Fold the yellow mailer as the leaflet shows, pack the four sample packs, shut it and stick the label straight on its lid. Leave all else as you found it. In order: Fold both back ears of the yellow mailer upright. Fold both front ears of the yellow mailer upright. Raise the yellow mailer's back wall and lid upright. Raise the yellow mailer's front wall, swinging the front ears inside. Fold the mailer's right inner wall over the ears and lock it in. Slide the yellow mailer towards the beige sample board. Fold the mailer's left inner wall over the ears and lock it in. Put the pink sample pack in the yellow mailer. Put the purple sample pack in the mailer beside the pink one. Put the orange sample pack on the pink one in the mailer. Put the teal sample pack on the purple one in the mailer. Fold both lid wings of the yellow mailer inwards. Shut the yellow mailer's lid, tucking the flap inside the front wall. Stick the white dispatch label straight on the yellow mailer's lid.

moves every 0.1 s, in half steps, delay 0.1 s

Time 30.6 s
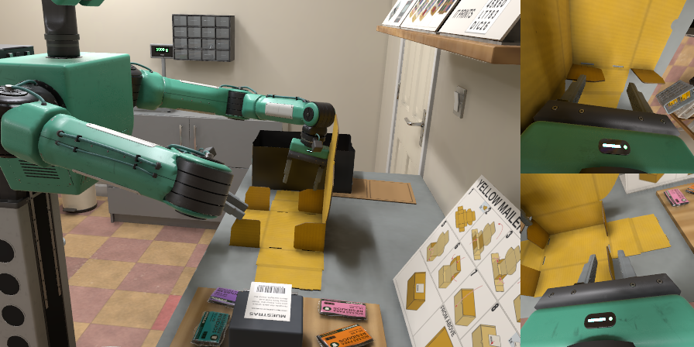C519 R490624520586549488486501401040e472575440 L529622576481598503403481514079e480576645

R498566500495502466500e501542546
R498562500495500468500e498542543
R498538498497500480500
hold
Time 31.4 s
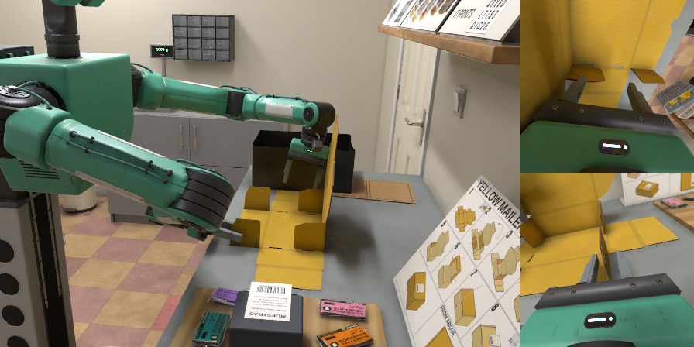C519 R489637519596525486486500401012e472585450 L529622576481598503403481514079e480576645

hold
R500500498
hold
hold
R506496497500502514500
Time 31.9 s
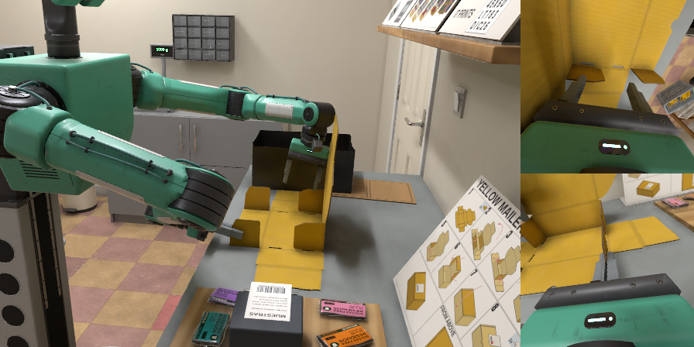C519 R489637520596526487487500401002e472585450 L529622576481598503403481514079e480576645

R510492496503502530500
R514490496505502536500e496478458
R514492496505502536500e496476462
R514492496504502536500e496476462 L496518501501500508500
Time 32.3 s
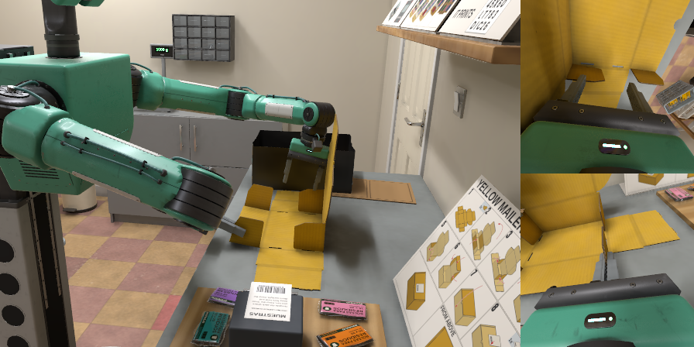C519 R491636519590541488487500401002e471582444 L529622576481598503403481514079e480576645

R514494496504502536500e495480464
R516496496506502538500e493482467
R516496496506502538500
R516498496504502536500
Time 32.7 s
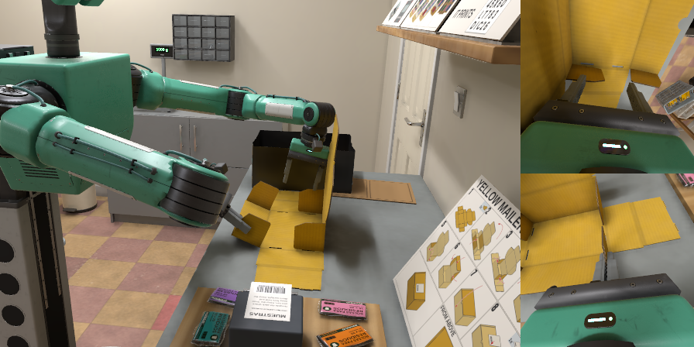C519 R493634519576564490487500401002e470577436 L529622576481598503403481514079e480576645

R517498495504502536500
R518500497504502538500
R518502497504502538500e498484484
R518504497505502536500
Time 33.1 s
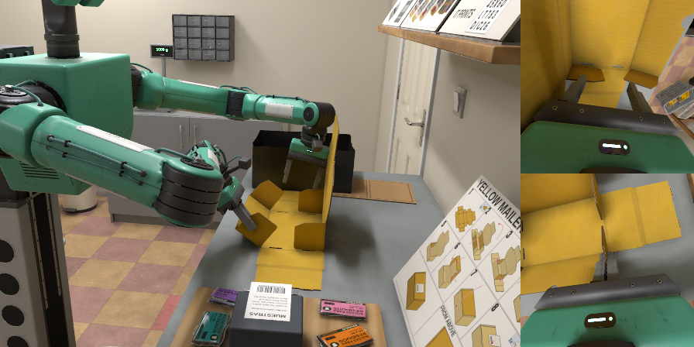C519 R497632518557582492486500401002e469574431 L529622576481598503403481514079e480576645

R518506497505502536500
R518508497504500536500
R518508497503500534500
R518510497503500534500
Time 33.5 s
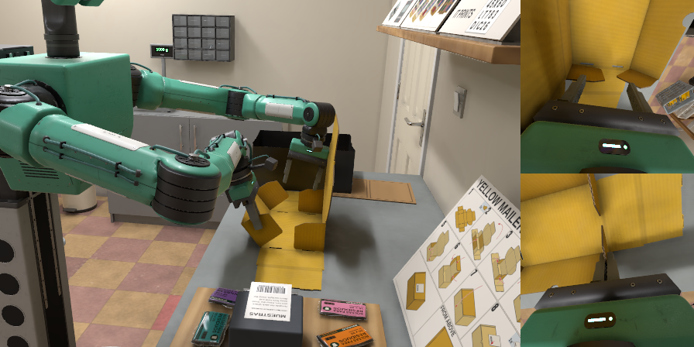C519 R500632518533594496486500401002e468572429 L529622575481598503403481514079e480576645

R518512497505500536500
R518514497505500536500
R516516498505500534500
R514518498505500534500
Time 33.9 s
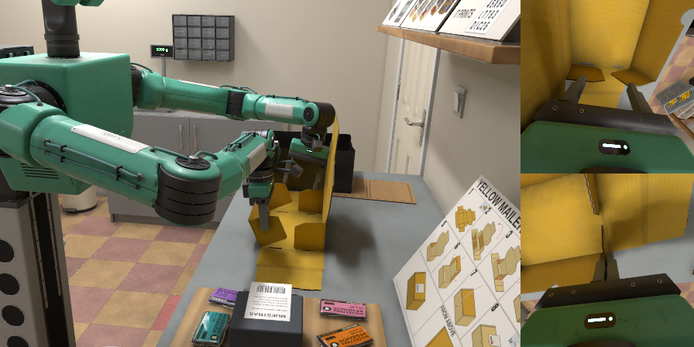C519 R504632517507600499486500401002e469573431 L529622575481598503403481514079e480576645

R514520498505500534500e505514521
R512522498505500534500
R510522498505500532500 L496518503501500506500
R504520499503500520500 L496524501499500494500
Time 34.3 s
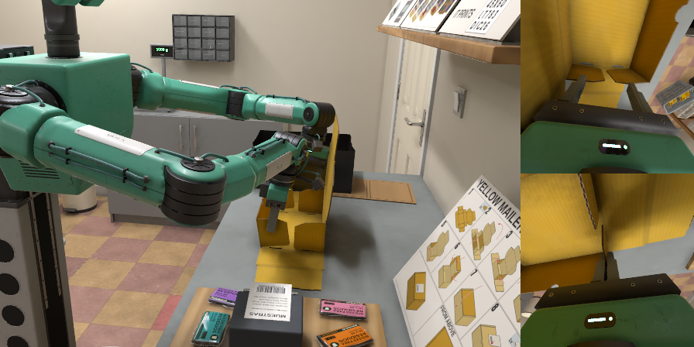C519 R507633517481598503485500401002e470575435 L529622576481598503403481514079e480576645

L496528501497500482500e483506523
L494532501497500478500e480506527
R496514501502500500528 L496532501497500480500
L498528500498500490500
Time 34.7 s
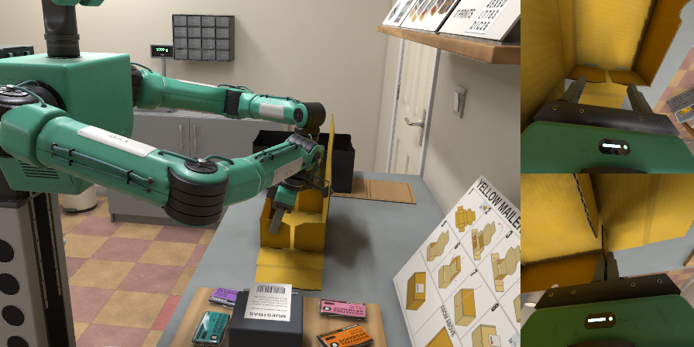C519 R508634517473596504485500401002e471577438 L529624576495600501401495514079e477576650

hold
hold
R500492500500500498500
R505458495496500490500
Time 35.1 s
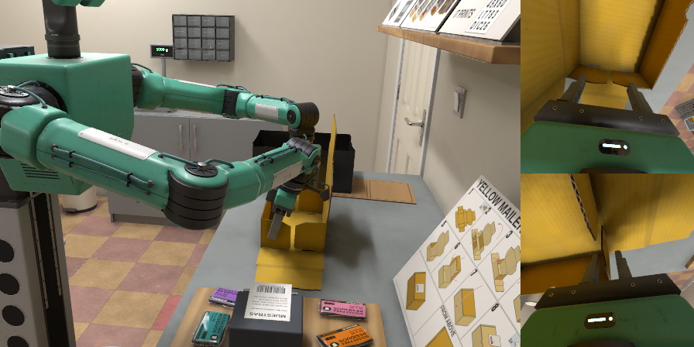C519 R507636517473596505485501401030e470578438 L530624575502600500401502514079e475576651

R510424488496500484494
R511426464497498482500
R508456434498500484491e480466438
R504484410498500488500e471482428
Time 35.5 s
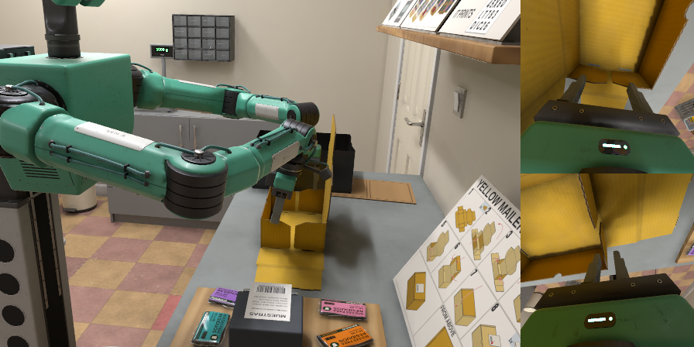C519 R509624513482598502486500401024e470571433 L530624575501600499401501514079e475576651

R503502398498500490493e461492421
R502514396498500490500e456500422
R505520398498500490500e452506426
R503536404499500492500e451514435
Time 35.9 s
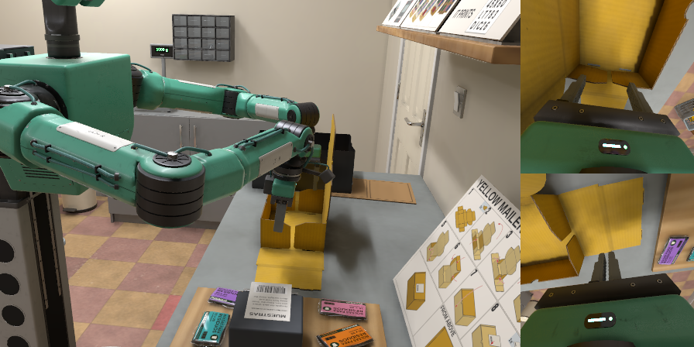C519 R510623493491600501486500401006e462568416 L530624575501600500401501514079e475576651

R505552412499500492494e453516443
R508564420498500490500
R507564428498500490500 L494526501500500502500
R505542455
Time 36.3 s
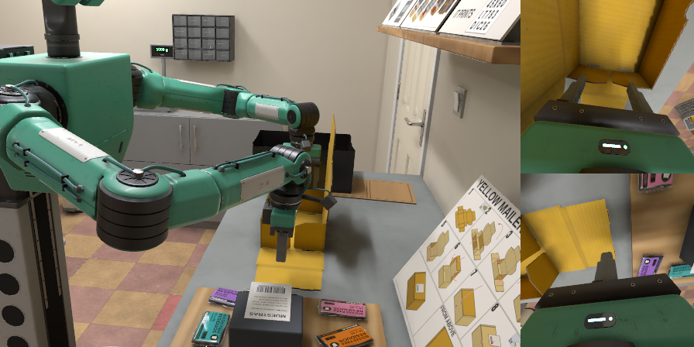C519 R511633474498600501486501401000e452571403 L530624575501600500401501514079e475576651

hold
R500500502
hold
hold
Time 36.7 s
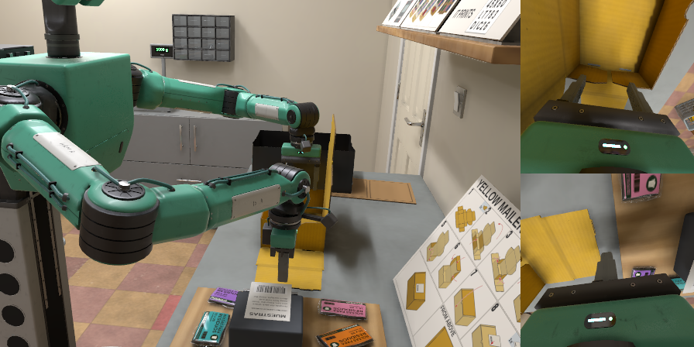C519 R512639468500600501486501401000e448574400 L530624575501600500401501514079e475576651

hold
R501498504
R503500506
R503500504
hold
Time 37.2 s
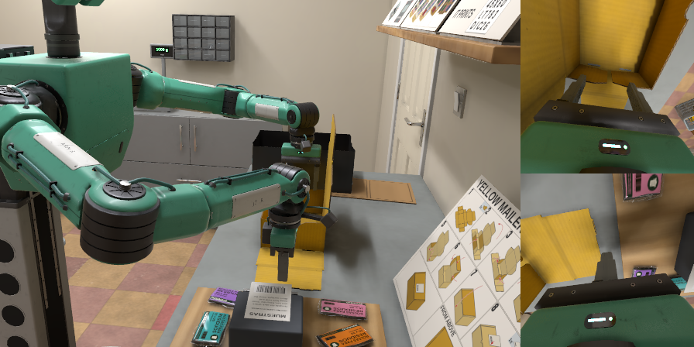C519 R512639468500600500486500401000e449574401 L530624575501600500401501514079e475576651

hold
R504520499
R510542500
R508544501
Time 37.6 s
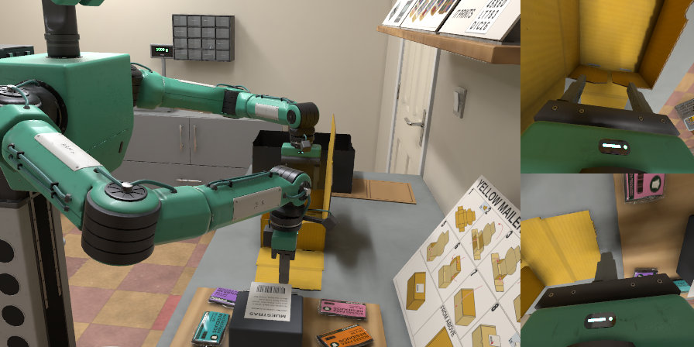C519 R513642468500600501486500401000e449574401 L530624575501600500401501514079e475576651

R505532503498500498500
R502516512
R501508518
R501508518
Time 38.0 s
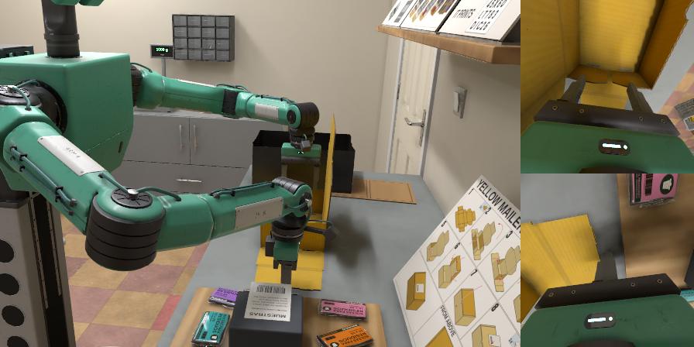C519 R514647469501600499486499401000e450577403 L530624575501600500401501514079e475576651

hold
hold
R500504510
R500496510
R500482512
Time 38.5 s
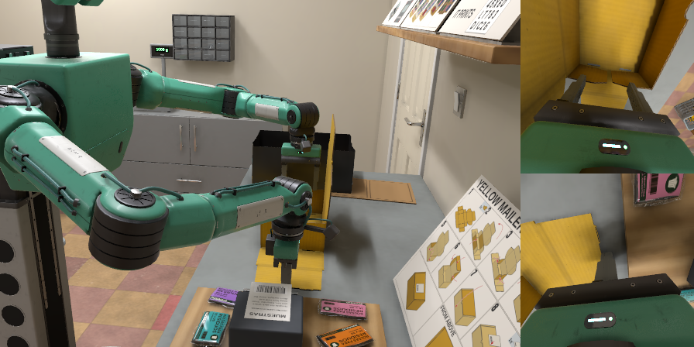C519 R514647470500600499486499401000e451578404 L530624575501600500401501514079e475576651

R500464516e506482501
R501456520e511478504
R502456526e514482510
R503458532e514486512
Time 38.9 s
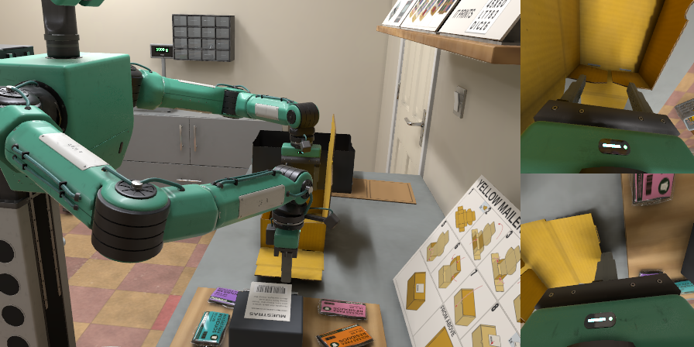C519 R514639472500600498486498401000e452573404 L530624575501600500401501514079e475576651

R503466530504500499500e512492512
R500500502e495500495
R496534472
R495558470
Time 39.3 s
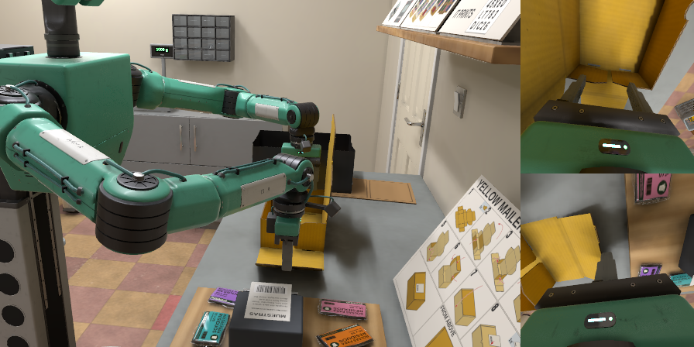C519 R514637472500600499486499401000e453572405 L530624575501600500401501514079e475576651

R498562488
R501540506
R500510514
R502488514504500499500
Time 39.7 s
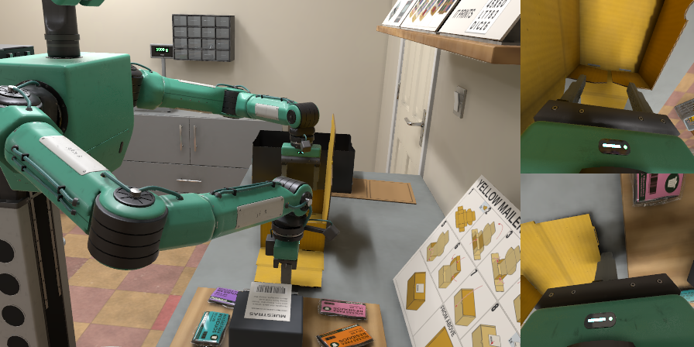C519 R514646470500600500486500401000e450577403 L530624575501600500401501514079e475576652

R502476514510500498500
R503464520518500497500
R502456528524500496500
R504452540528500496500
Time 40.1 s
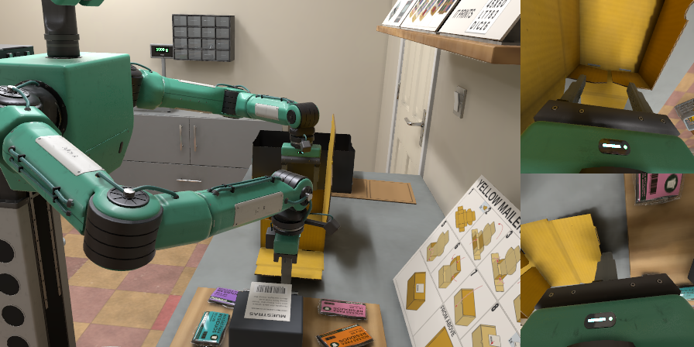C519 R514641472501600508486508401000e449577402 L530624575501600500401501514079e475576651

R506452550526500496500
R507450556524500496500
R507448558522500497500e509492507
R507442558522500497500
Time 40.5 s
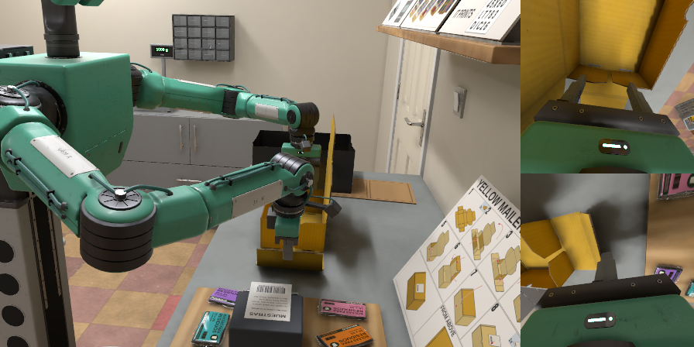C519 R515631481503597525486526404000e448576401 L529624575501600500401501514079e475576651

R508438564521500495514
R509444569526500496500
R512454575528500496529
R512474577530500495500
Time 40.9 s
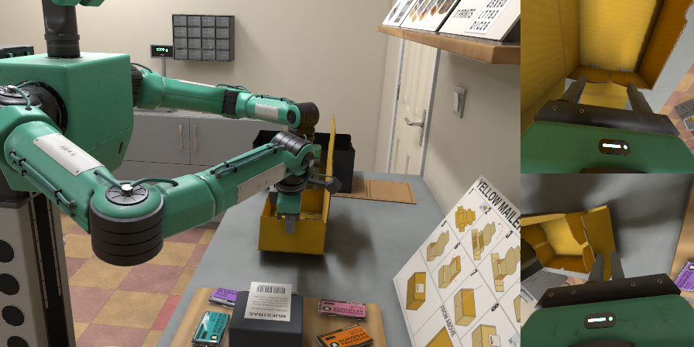C519 R517619494506591542487542410024e451575403 L529624575501600500401501514079e475576651

R512494577532500495530
R511516571526500496500e508538525
R510530563518500497514e511534529
R507536558503502495500e520522535
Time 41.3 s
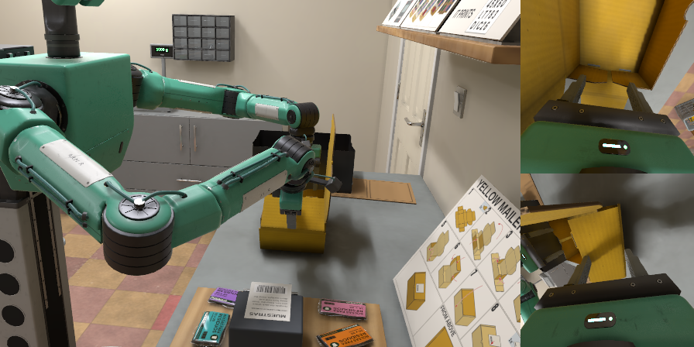C519 R519619510509581559489559420074e453582408 L529624575501600500401501514079e475576651

R506540552489502496500e529506542
R504538540475502496500
R502540526467504495490
R502538514464504491500
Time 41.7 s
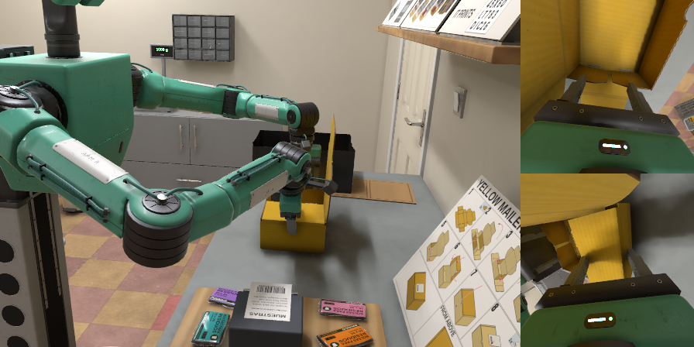C519 R521627520512586550489551415071e458583416 L530624575501600500401501514079e475576651

R501536504464504491486
R499534496465504493500
R497536496465504493490
R498532490464506491482
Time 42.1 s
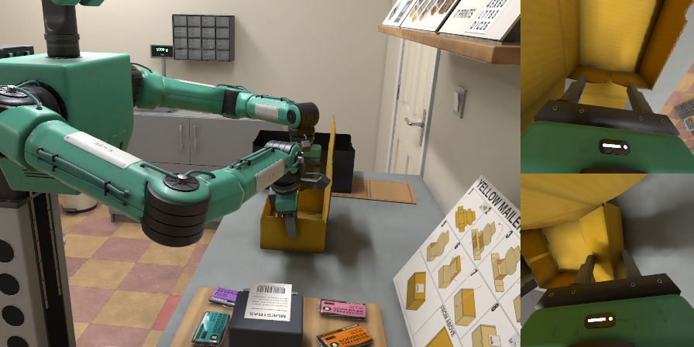C519 R521634519519595525488528405043e464579424 L529624575501600500401501514079e475576651

R498532488466504491490
R506536485469504493490
R511536478473504494481
R512534484483504497500
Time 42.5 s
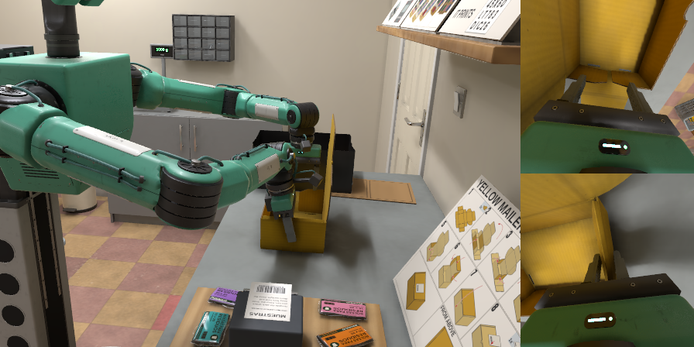C519 R521639516525597500487504401018e469575432 L529624575501600499401501514079e475576651

R509528493496502499493
R503516493500500500493
R502512498500500500495e500500500
R502512498500502500495
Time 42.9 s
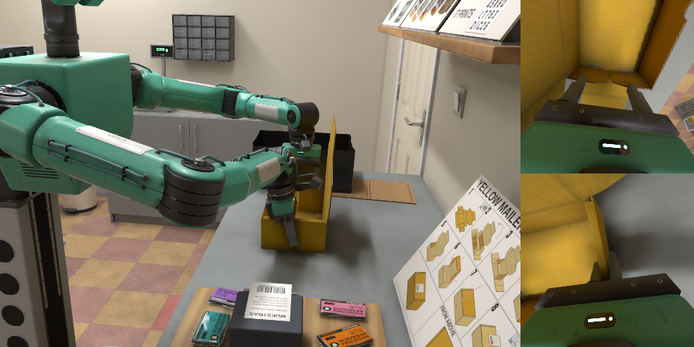C519 R522641515526596496487499401009e470575434 L529624575501600499401501514079e475576651

hold
hold
hold
R502514500502504500509
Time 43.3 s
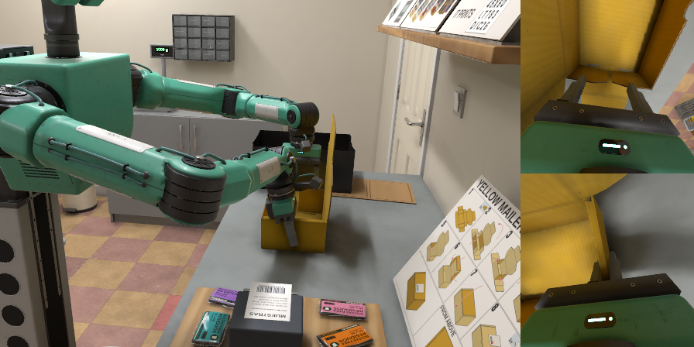C519 R522641515526596496487499401009e470575434 L529624575501600499401501514079e475576651

R502518500
R502526500
R502532500500500502509
R502538500
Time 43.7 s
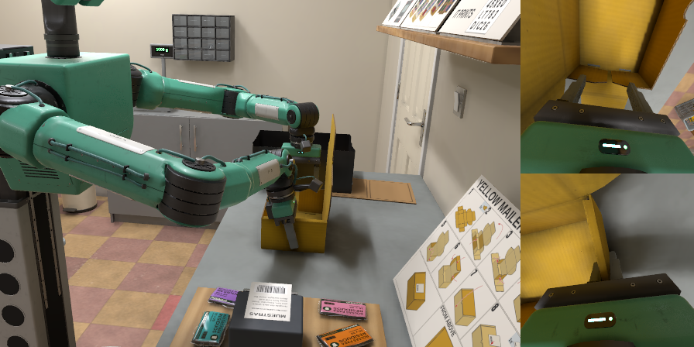C519 R522644515526596496486499401010e470576435 L529624575501600500401501514079e475576651

R502544500
R502548498
R504550497
R504550497
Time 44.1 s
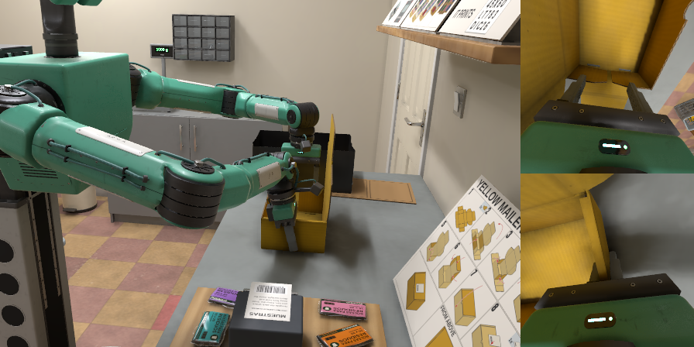C519 R522645515524597496486499401011e470577435 L529624575501600500401501514079e475576651

R504552497
hold
R506548497
R506532499
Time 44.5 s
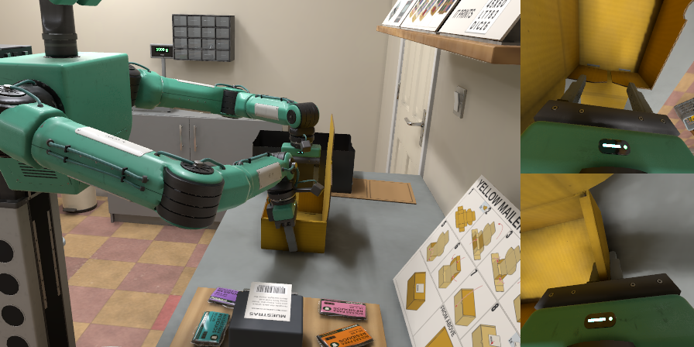C519 R522645515523597496486499401011e470577435 L529624575501600500401501514079e475576651

R506514499501500494518
R506498499e499492492
R506486499
R504486499
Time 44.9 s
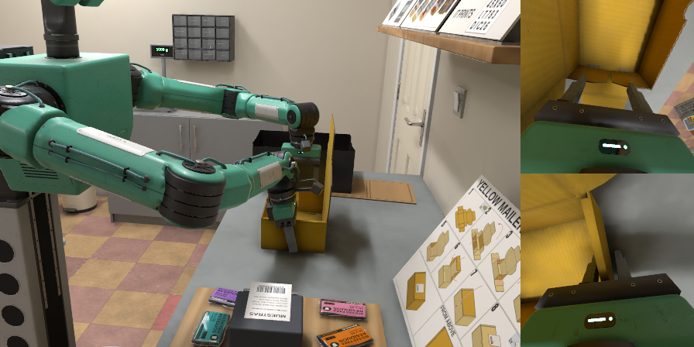C519 R522644515524597496486500401028e470577435 L529624575501600500401501514078e475576651

hold
R498496500500500498500
hold
hold
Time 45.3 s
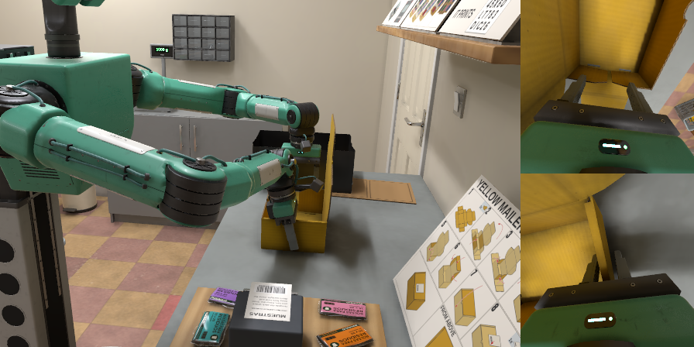C519 R522643515526597496486500401028e470575434 L529624575501600500401501514078e475576651

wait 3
R500502498
hold
R500500498
hold
hold
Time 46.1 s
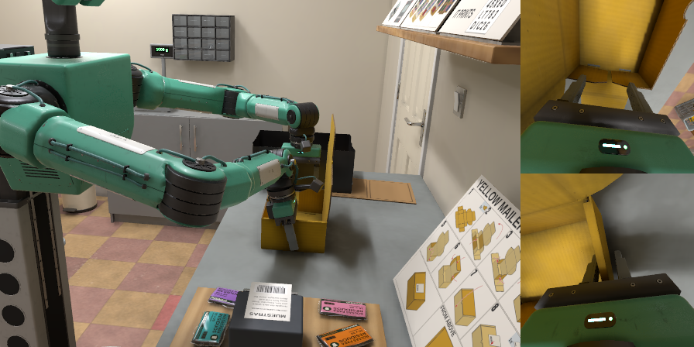C519 R522643515526597496486500401028e470575434 L529624575501600500401501514078e475576651

R500504500500500500472 L500490502
R500506498 L507460503500498502492
R496504488 L507458509500484500500
R492500477 L500476516500470500484
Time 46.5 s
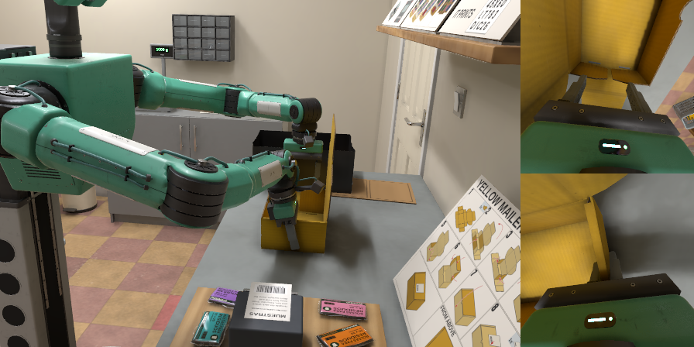C519 R523644515526597496486500401009e469576434 L531620576500600500401500512070e476575651

R491500471 L499492522500464500500
R494500473 L502496524500462500491
R496500472 L502498524502462500500
R496500472 L501498522502462500490
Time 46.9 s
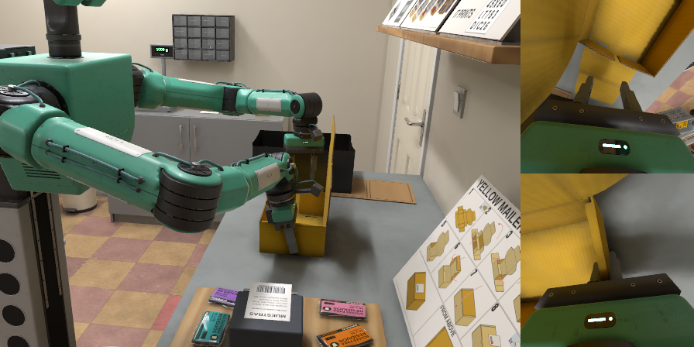C519 R521644509526597496486500401009e468575429 L531618581500600500401500485051e474574654

R494500473 L501496522500462500500
R494500473 L501496522500462500490
R494500473 L501498522500462500500
R494500473e491494481 L501498522500462500491e495492509
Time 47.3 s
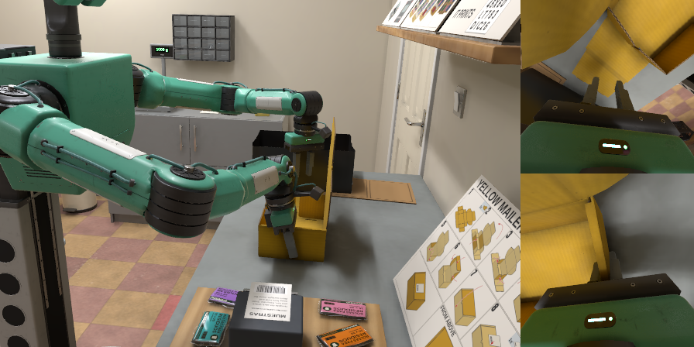C519 R521644504526597496486500401009e465575424 L532618586500600500409500458031e472574656

R494500473 L501496522500462500500e493494509
R496500472 L501496522502462498492
R496500472 L501506520502462500500
R494500473 L501512518500462500496
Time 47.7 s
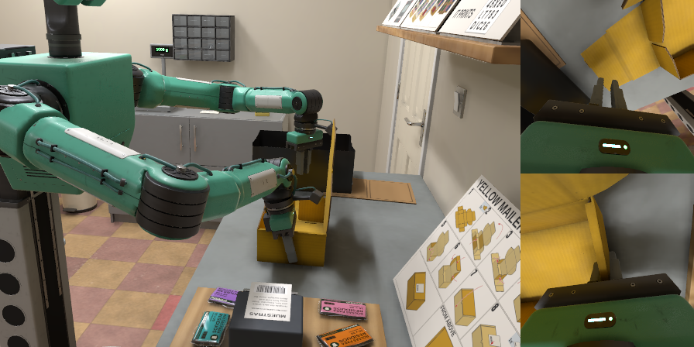C519 R520644498525597496486500401009e463574420 L533618591500600500425500434014e470573659

R494500473 L500522516500462500500
R494500473 L500532512500462500500
R496500474 L500540510500462500500
R496500476 L500540510500464498496
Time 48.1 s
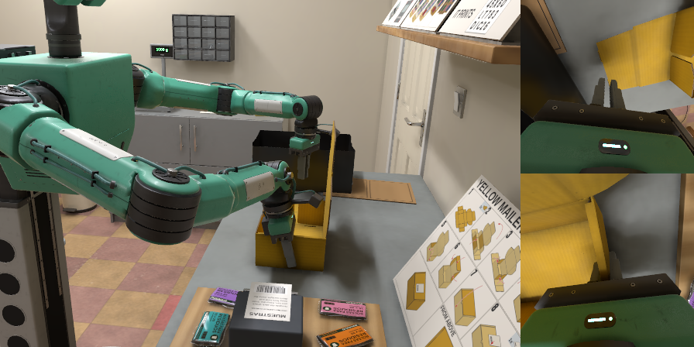C519 R519644493525597496486500401009e460574415 L534624595500600500447500415010e468576660

R496504486 L498542510502464500500
R497506494 L497540509502462500495
R498510498 L499542508500462500500
R498512498 L499540508500464500500
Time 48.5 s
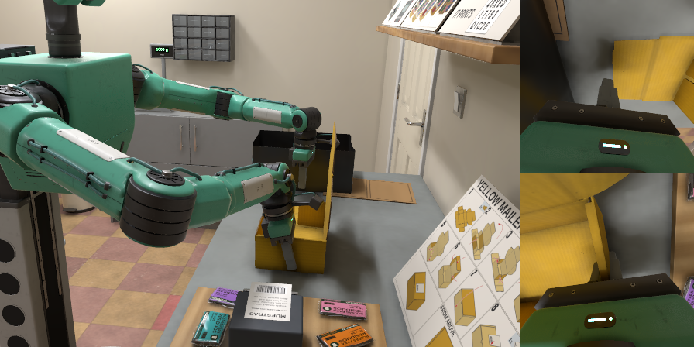C519 R519644491525597496486500401009e459574413 L534633597500600500472500404000e466579661

L501524504500478498500
R498514498
hold
hold
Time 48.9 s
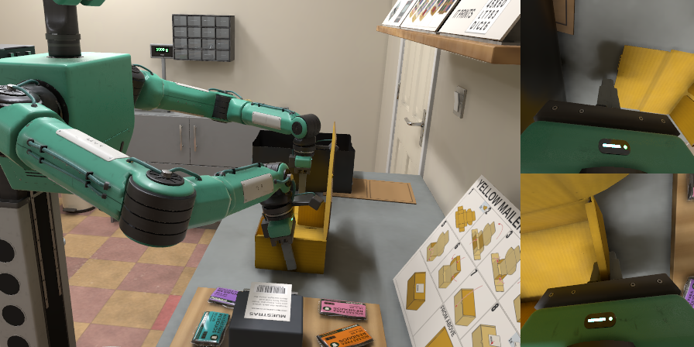C519 R519644491526597496486500401009e459574413 L534637598501600500486500401000e465582661

L497520496e505502495
L497540494500500502500
L497540494
L497530494
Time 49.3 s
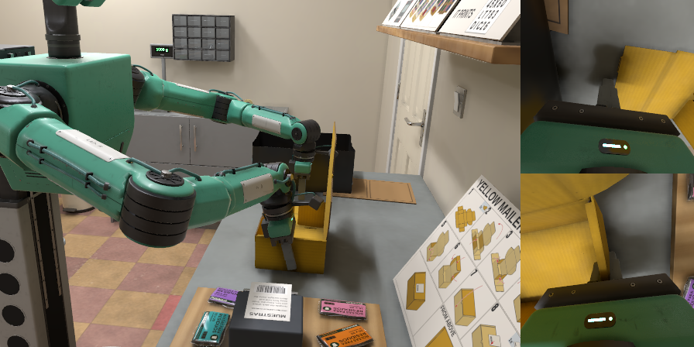C519 R519644491526597496486500401009e459574413 L534643598500600500485500401000e465582661

L496514488
L495510483
L495510481
hold
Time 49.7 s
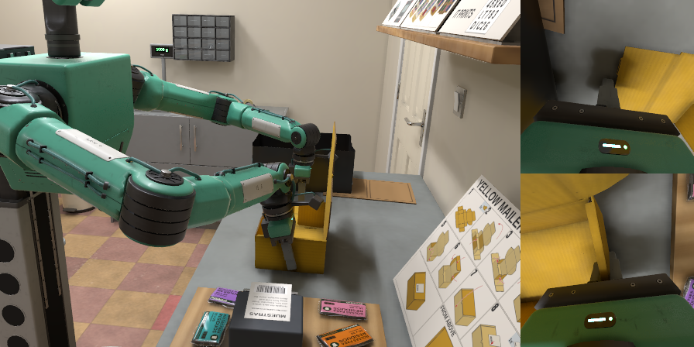C519 R519644491525597496486499401009e459574413 L534644597500600500486501401000e465584660

hold
hold
L496504484
L495496483
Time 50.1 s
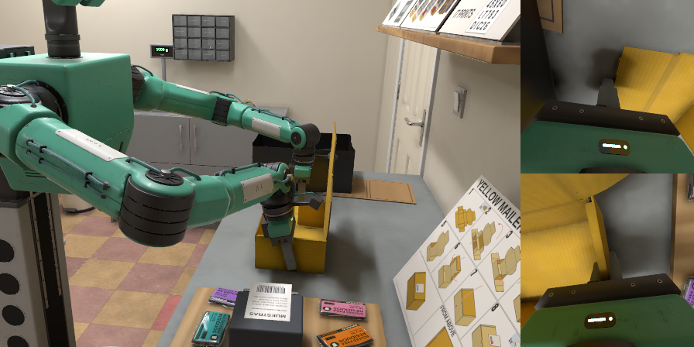C519 R519644491526597496486500401009e459574413 L534644597500600501486501401000e466584660

L496480484
L498464486
L497454480
L494454477
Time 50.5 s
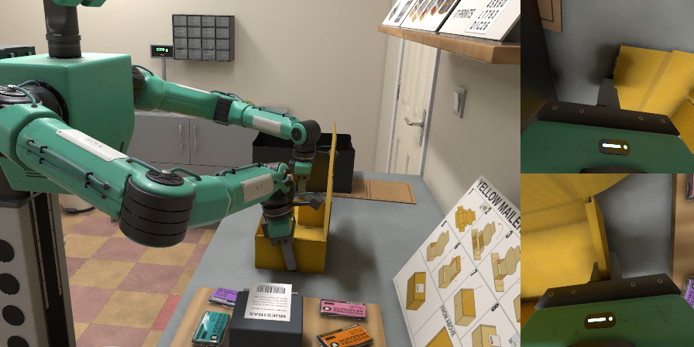C519 R519644490526597496486500401009e459574413 L533640595500600501486501401000e466583659

L493458471
L496468472
L500498502
L503532532
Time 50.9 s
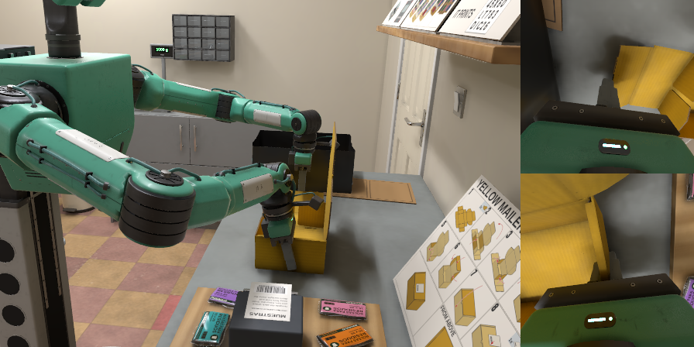C519 R519644490526597496486500401009e459574413 L533633592500600501486501401000e468581658

L503556532
L500560512e492516501
L497538494
L498510488
